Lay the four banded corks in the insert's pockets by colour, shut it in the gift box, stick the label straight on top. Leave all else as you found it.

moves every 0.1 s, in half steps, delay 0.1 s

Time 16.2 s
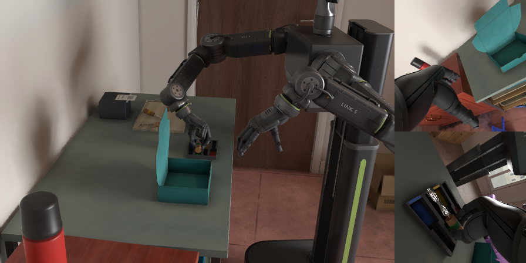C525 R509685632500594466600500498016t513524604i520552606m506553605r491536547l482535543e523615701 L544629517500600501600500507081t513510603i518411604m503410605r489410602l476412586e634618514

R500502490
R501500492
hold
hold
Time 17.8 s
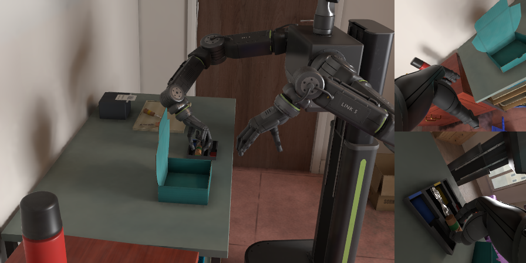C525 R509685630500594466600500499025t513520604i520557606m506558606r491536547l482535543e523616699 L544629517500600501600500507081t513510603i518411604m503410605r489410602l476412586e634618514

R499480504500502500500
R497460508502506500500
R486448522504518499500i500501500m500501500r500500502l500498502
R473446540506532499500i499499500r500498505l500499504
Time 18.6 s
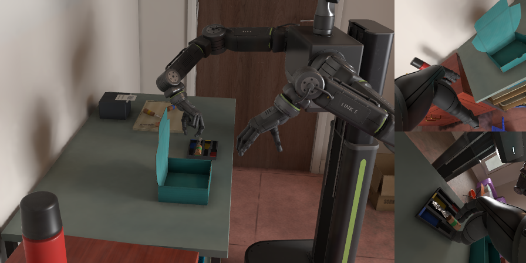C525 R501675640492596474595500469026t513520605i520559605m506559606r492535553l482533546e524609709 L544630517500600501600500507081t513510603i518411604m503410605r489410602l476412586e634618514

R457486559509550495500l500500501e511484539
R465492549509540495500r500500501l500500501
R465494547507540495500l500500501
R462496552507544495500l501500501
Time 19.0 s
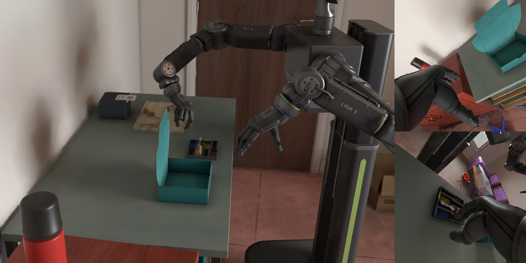C525 R493673650489598482583499444026t513520605i520559605m506559606r492534555l481533548e526606717 L544629517500600501600500507081t513510603i518411604m503410605r489410602l476412586e634619514

R457496559507550493500l501500501
R454498563507552493500l501499502
R457498557507548493500l500500501
R463500550507540493500l500500501
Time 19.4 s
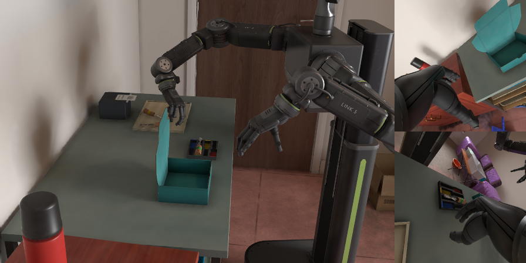C525 R486673659488599489564499424026t513520605i520559605m506559606r492534555l482533549e528605722 L544629517500600501600500507081t513510603i518411604m503410605r489410602l476412586e634619514

R465500547505538493500e508494514
R463502550505542493500e506494511
R452502565504552491500e506496513
R442504575504562489500e509510516
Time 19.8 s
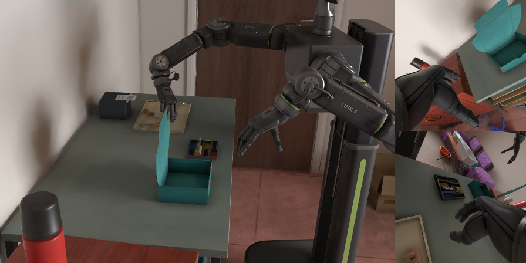C525 R480673667491599495545499411026t513520605i520559605m506559606r492534555l482533550e530605725 L544629517500600501600500507081t513510603i518411604m503410605r489410602l476412586e634619514

R439504581504566487500e511516516
R444504573504562487500e510516512
R457504561504550491500
R467504547503538492500
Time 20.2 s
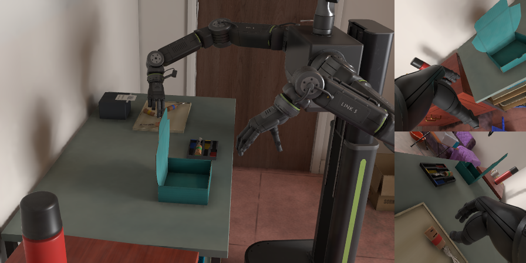C525 R470674679498600499512499401026t513520605i520559605m506559606r492534555l482533550e531606727 L544629517500600501600500507081t513510603i518411604m503410605r489410602l476412586e634618514

R481502529501524496500
R491500515
hold
hold
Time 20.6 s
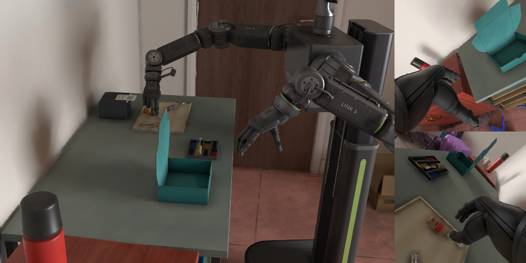C525 R467674684500600500498500400026t513520605i520559605m506559606r492534555l482533550e531608728 L544629517500600501600500507081t513510603i518411604m503410605r489410602l476412586e634619514

hold
R514512502t500498500i500502500m500502500
R524526502t500497500i500503500m500503500
R536546504502498500500t500497500
R538556505
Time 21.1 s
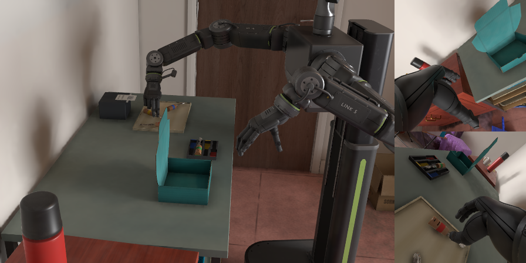C525 R468676684500600500498500400029t513518605i520560605m506561606r492534555l482533550e532608729 L544629517500600501600500507081t513510603i518411604m503410605r489410602l476412586e634619514

R530556503
R518548503
R510530502
hold
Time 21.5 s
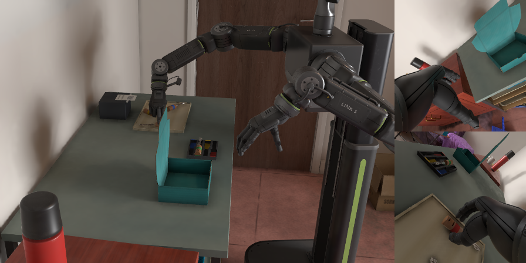C525 R473685684500600501499501400032t513517605i520562605m506562606r492534555l482533550e534612731 L544629517500600501600500507081t513510603i518411604m503410605r489410602l476412586e634619514

hold
R502500502
hold
hold
Rt500506500i500494500m499494499
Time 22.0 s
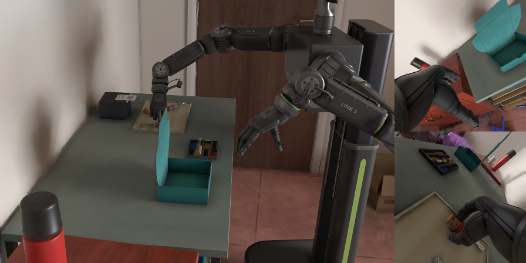C525 R473687684500600501499501400032t513517605i520562605m506562606r492534555l482533550e534613731 L544629517500600501600500507081t513510603i518411604m503410605r489410602l476412586e634619514

Rt500511500i500489500
Rt500506500i500494500m500494500
Rt500504500i500494500m500495500
Rt500499500i500499500m500495500
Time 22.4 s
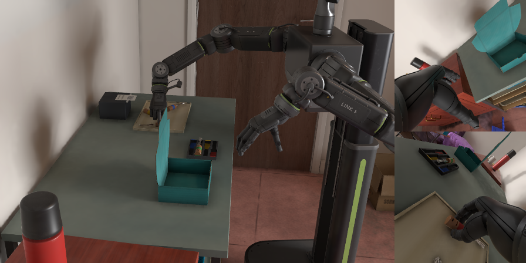C525 R473687684500600501499501400019t513524605i520554606m505556605r492534555l482533550e534613731 L544629517500600501600500507081t513510603i518411604m503410605r489410602l476412586e634619514

Rt500503499i500497499m500499499
Rt501509498i499496499m500499499r500500498l500500499
Rt501512497i499496499m500498499l500500498
Rt501510498m500497499r500500497l501500498
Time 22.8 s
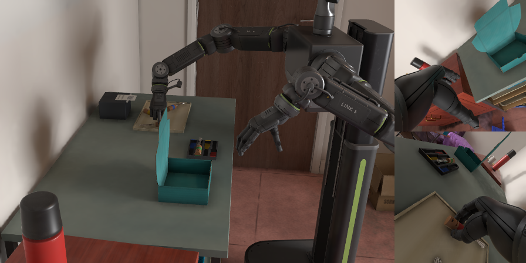C525 R473687684500600501499501400017t513524605i520553606m505554605r492534554l482533549e534613731 L544629517500600501600500507081t513510603i518411604m503410605r489410602l476412586e634619514

Ri499493498m500495499l501500498
Rr500500498l501500498
Rr500500498l500500498
hold
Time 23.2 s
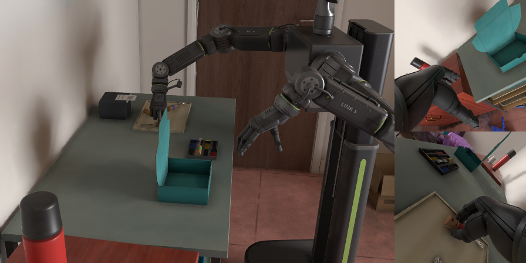C525 R473687684500600501499501400016t512525605i520553606m505554605r492534551l483533546e534613731 L544629517500600501600500507081t513510603i518411604m503410605r489410602l476412586e634619514

Rt501510497i499494498m500497498r500500498l500500498
R502496500
R505480497500502502500r500500498l500501498e503482507
R510462492500508502500e505468515
R522454478500522500500
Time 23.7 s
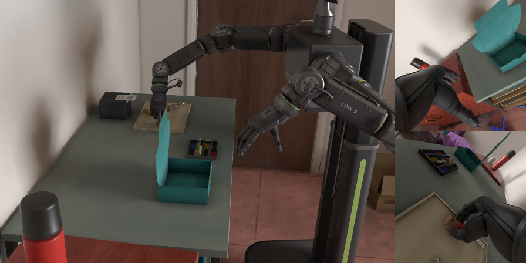C525 R473685684500600501498501400016t512525604i520553606m506554605r492534549l482534544e534612731 L544629517500600501600500507081t513510603i518411604m503410605r489410602l476412586e634619514

R540458460500538500500r500501499l500501499
R558464439500558500500
R570470425498570500500
R570476425496568501500e506414499
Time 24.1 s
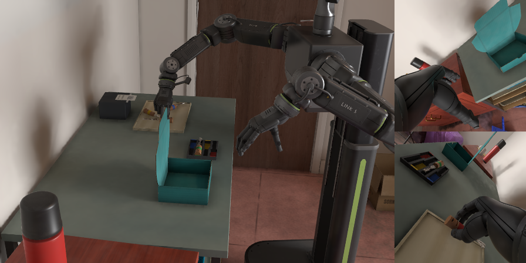C525 R479679677499600503476502403016t512525604i520553606m506554605r492534548l482535543e537604737 L544629517500600501600500507081t513510603i518411604m503410605r489410602l476412586e634619514

R561482434494558501500r499501499e494412477
R553486444494548499500e487418461
R547490454494538497500e489450470
R547494455496536497500e500508502
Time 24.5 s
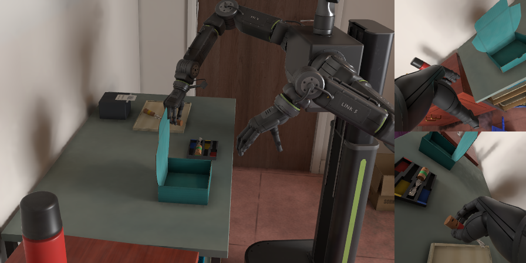C525 R488676667499600502446501416016t512525604i520553606m506554605r491535547l482535543e537590734 L544629517500600501600500507081t513510603i518411604m503410605r489410602l476412586e634618514

R547496454498542498500e504554521
R548496448498550502500e499572516
R549494442497558504500
R549494440497558504500
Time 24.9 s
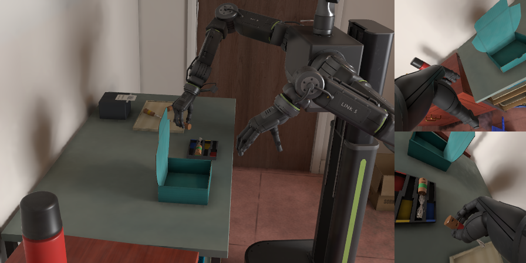C525 R497676659502600501428502430016t512525604i520553606m506554605r491535547l482535543e537593735 L544629517500600501600500507081t513510603i518411604m503410605r489410602l476412586e634618514

R542496447497552504500
R539498452497546504500
R541502454498544502500e467530445
R550506448498550502500e457522421
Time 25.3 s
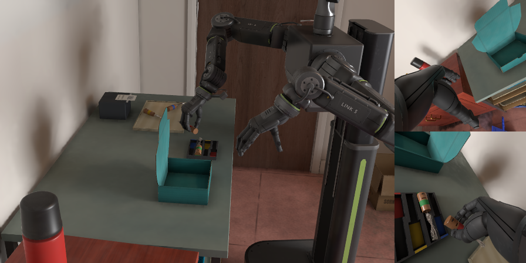C525 R503676650500600500411500454016t512525604i520553606m506554605r491535547l482535543e533602731 L544629517500600501600500507081t513510603i518411604m503410605r489410602l476412586e634618514

R563512432498562500500e444512382
R571514421500570500500e438488337 Le498498500
R573516420500570500500t503510497r500501500e446444299
R565516432502564500500e467420295
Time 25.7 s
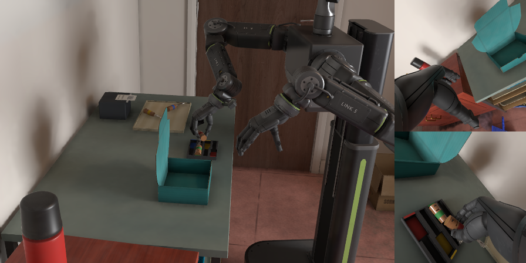C525 R513678639501600499401501486016t512525604i520553606m506554605r491535547l482535543e525604715 L544629517500600501600500507081t513510603i518411604m503410605r489410602l476412586e634618514

R550512450502552502500e491428322
R534508468502538502500e505448369
R519504485
hold
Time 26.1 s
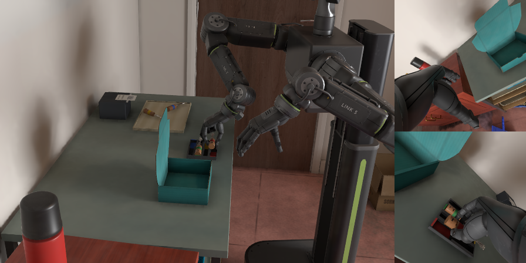C525 R521680630499600499401500514016t514525604i520553606m506554605r491536547l482535543e522594687 L544630517500600501600500507081t513510603i518411604m503410605r489410602l476412586e634619514

Rt500509497m499497499
R502500500500502500500
hold
hold
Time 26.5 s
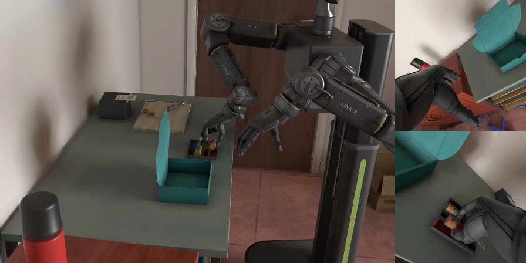C525 R521680630500600499401500516016t513525604i520553606m505554605r491536547l482535543e522592682 L544629517500600501600500507081t513510603i518411604m503410605r489410602l476412586e634619514

R503510496e500502486
R505520493502500498500e503504472
R505526493e501508474
R505526495
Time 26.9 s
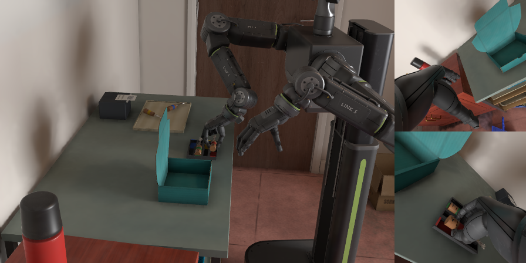C525 R521682629500600500401500517016t513525604i520553606m505554605r491536547l482535543e522592681 L544629517500600501600500507081t513510603i518411604m503410605r489410602l476412586e634619514

R503518494
R501512492
R500504490
R500502488
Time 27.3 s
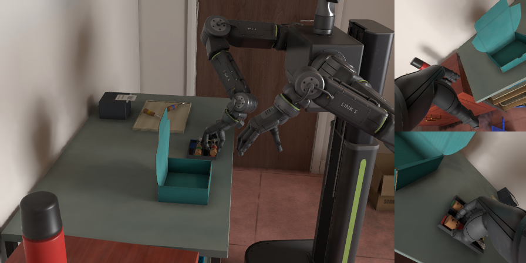C525 R522686627500600501401500517016t513525604i520553606m505554605r491536547l482535543e522594678 L544629517500600501600500507081t513510603i518411604m503410605r489410602l476412586e634618514

hold
hold
hold
hold
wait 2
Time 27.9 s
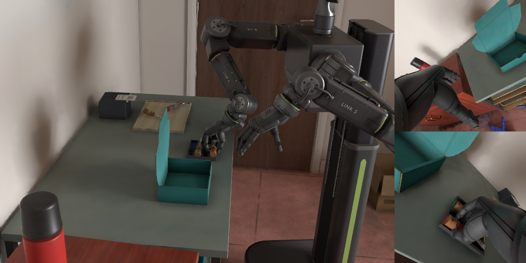C525 R522686626500600501401500517016t513525604i520553606m505554605r491536547l482535543e522595676 L544629517500600501600500507081t513510603i518411604m503410605r489410602l476412586e634618514

R502498502
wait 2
Rt501505499i500497499m500498500
Rt500499500i500499500m500499500
Ri500501500m500501500
Rt500499500i500502500m500502500
Rt500499500i500503500m500503500
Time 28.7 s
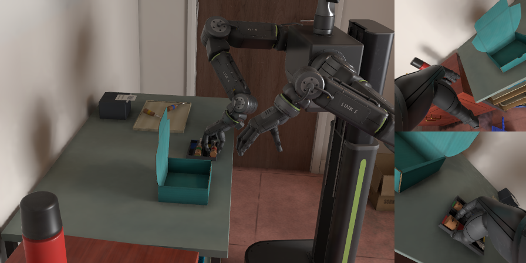C525 R522686626500600501401500517018t512523604i520554606m505554605r491536547l482535543e522595676 L544629517500600501600500507081t513510603i518411604m503410605r489410602l476412586e634618514

Rt500498500i500503500m500503500
Ri500504500r500500501l500500501
Rr500498503l500499503
Rt500499500i500501500r500497504l501497503
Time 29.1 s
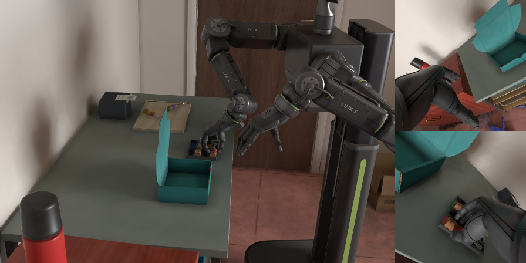C525 R522686626500600501401500517023t512522604i520557606m505558605r491536547l482535543e522595676 L544629517500600501600500507081t513510603i518411604m503410605r489410602l476412586e634618514

Rr500499506l500499503
R501488504t500499500r500500504l500500503e502482498
R499468506l500500503e506462499
R491454519500496502500r500500502e504446521
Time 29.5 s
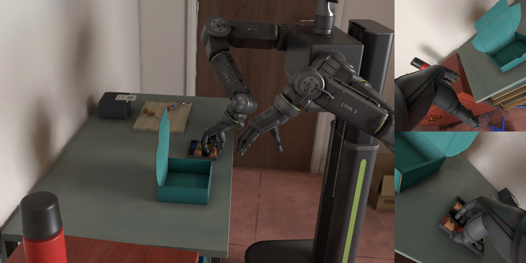C525 R522685626500600501401500517025t512521604i520559606m505558605r491534553l482533547e522595676 L544629517500600501600500507081t513510603i518411604m503410605r489410602l476412586e634618514

R477450539500488500500e506442548
R456454567500480500500l501500501
R436462596500470500500e509454632
R422468616500466500500e516476671
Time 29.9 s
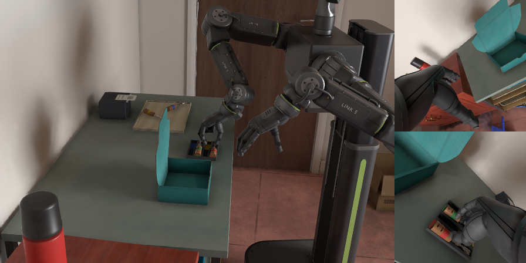C525 R518678631500600500401500511025t512520604i520559606m505558605r491534555l482533549e523586683 L544630517500600501600500507081t513510603i518411604m503410605r489410602l476412586e634619514

R417476625498462500500e531510705
R420480620500464500500e543536701
R430486607500468502500e552548674
R443490589500474502500e552546631
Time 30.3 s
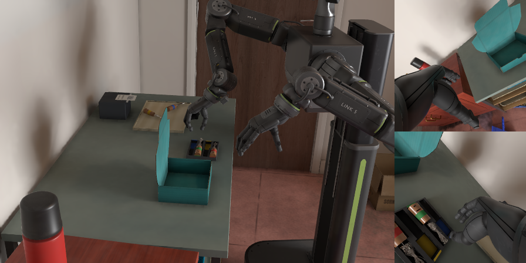C525 R505674649501600500400501491025t512520604i520559606m505558605r491534555l482533550e527585713 L544629517500600501600500507081t513510603i518411604m503410605r489410602l476412586e634619514

R455494571500480502500e546540598
R458496566500480502500e546536583
R451498572500478502500e549536578
R442498587500474502500e557538579
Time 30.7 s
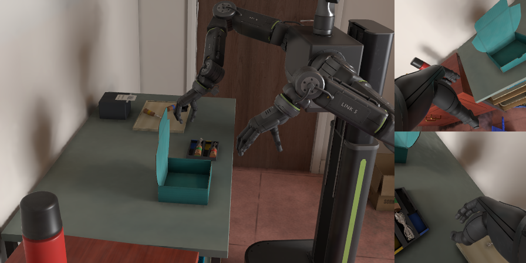C525 R496673662500600500402500478025t512520604i520559606m505558605r491534555l482533550e535591732 L544629517500600501600500507081t513510603i518411604m503410605r489410602l476412586e634619514

R433498600500470502500e560536574
R433498600500470502500e552530560
R442498587500474502500e539522542
R450500574500478502500e528510527
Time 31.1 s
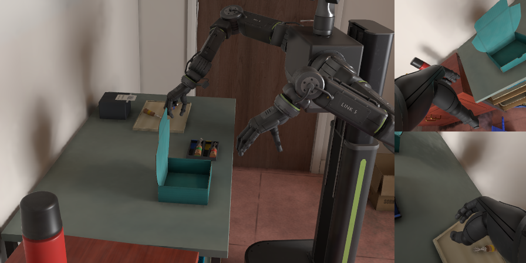C525 R486673676500600500407500463025t512520604i520559606m505558605r491534555l482533550e544597743 L544629517500600501600500507081t513510603i518411604m503410605r489410602l476412586e634619514

R458500564500480502500e516508515
R453500569500478500500e514510513
R442502585500474500500e510516510
R428504605500468502500
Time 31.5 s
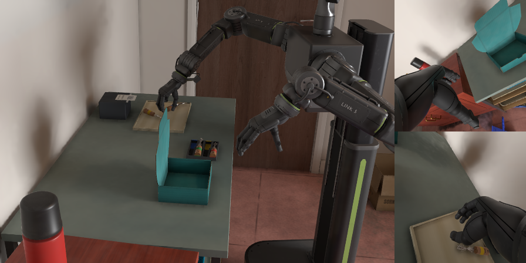C525 R478673687500600500412500452025t512520604i520559606m505558605r491534555l482533550e548599747 L544629517500600501600500507081t513510603i518411604m503410605r489410602l476412586e634618514

R415504621500464502500
R415506623500462502500
R421504614499464504500
R437504592497470504500
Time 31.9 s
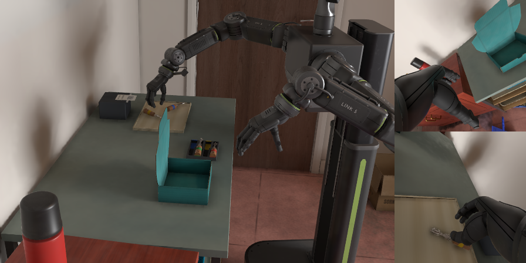C525 R466674706501600501422501437025t512520604i520559606m505558605r491534555l482533550e547605747 L544629517500600501600500507081t513510603i518411604m503410605r489410602l476412586e634618514

R453504571497476504500
R472502546500484502500
R485500526
hold
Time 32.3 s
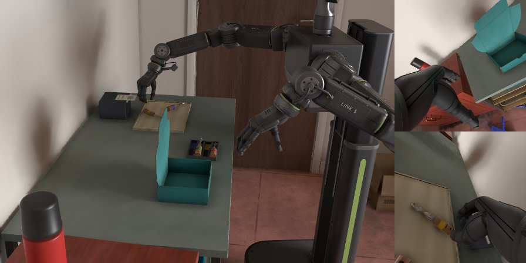C525 R457675718501600499433500426025t512520604i520559606m505558605r491534555l482533550e541612741 L544629517500600501600500507081t513510603i518411604m503410605r489410602l476412586e634618514

hold
hold
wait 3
R502498498
hold
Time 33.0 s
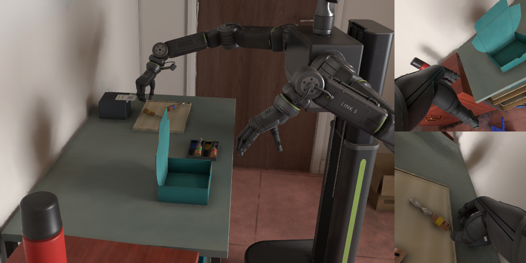C525 R456675720500600500434500425025t512520604i520559606m505558605r491534555l482533550e541612740 L544629517500600501600500507081t513510603i518411604m503410605r489410602l476412586e634618514

hold
hold
R506512489t500497501i500503500m500503500
R512528478t500496501i500504500m500504500
R518546469t501497500
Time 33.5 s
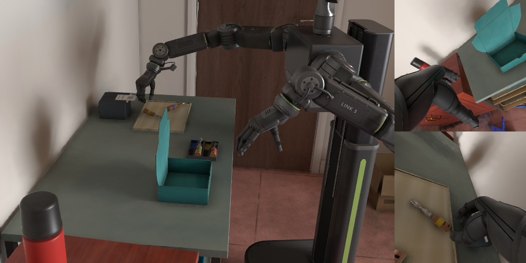C525 R456676719500600500434500425028t512519605i520560606m505560605r491534555l482533550e541612740 L544629517500600501600500507081t513510603i518411604m503410605r489410602l476412586e634618514

R518556469500498502500e502518498
R514556476
R509548485
R505532495500500500500
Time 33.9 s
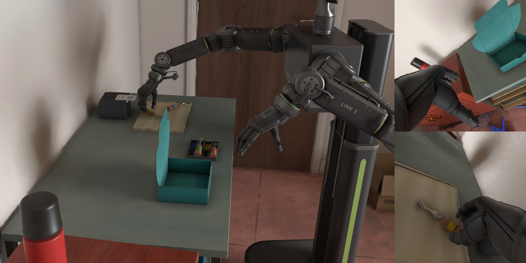C525 R458684714500600500434500425033t513517604i520562606m505562605r491534555l482533550e541615740 L544629517500600501600500507081t513510603i518411604m503410605r489410602l476412586e634619514

hold
hold
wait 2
Rt500503500i500496500m500497500
Rt500509500i500490500m500492500
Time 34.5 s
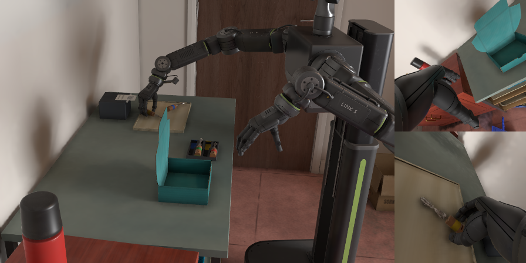C525 R458687714500600500434500425033t513517604i520562606m505562605r491534555l482533550e541617739 L544629517500600501600500507081t513510603i518411604m503410605r489410602l476412586e634619514

Rt500503500i500497500m500498500
Rt500507499i499496499m500497499r500500499l500500499
Rt500503500i500495500m500496500r501500500l500500501
Rt500503500i500494500r500500501l500500501
